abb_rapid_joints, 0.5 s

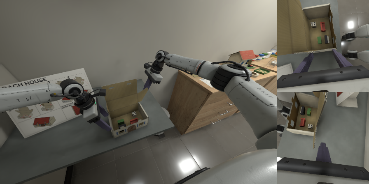R joints 86 41 -87 61 -75 77 -74, 607 -250 123, 9 35 -93, 99 2 10, 0. L joints 99 24 -111 92 -75 58 -25, 480 28 90, 1 -27 -96, -100 -5 0, 85. Torso joints 361. Base. Camera 149 -30 540, 72 -28 -64, -36 -93 0
T_ROB_R: MoveAbsJ [86.2,40.7,-87.1,61.3,-74.9,77.3,-73.7], vmax, fine, tool0;
T_ROB_R: g_MoveTo 0.0;
T_ROB_L: MoveAbsJ [99.3,24.0,-111.1,91.8,-74.6,58.1,-25.2], vmax, fine, tool0;
T_ROB_L: g_MoveTo 84.9;
Set_torso [361.1];
Set_base [0.0,0.0,0.0];

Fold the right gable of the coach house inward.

T_ROB_R: MoveAbsJ [85.8,45.0,-86.5,67.9,-69.6,79.3,-71.4], vmax, fine, tool0;
T_ROB_R: g_MoveTo 53.1;
T_ROB_L: MoveAbsJ [98.4,23.3,-111.8,91.3,-75.2,57.7,-25.1], vmax, fine, tool0;
Set_torso [363.3];
